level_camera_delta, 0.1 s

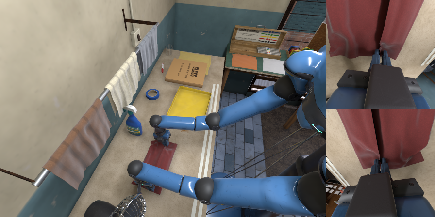R 10 988 571, 26 96 -8, -92 27 28, 9. L -74 987 298, 27 96 -8, 92 -28 -29, 11. Base. Camera 1845, -1 75 66, 100 1 0

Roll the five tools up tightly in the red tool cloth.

R500500500500500500502 L500500500500500500506 B500500500
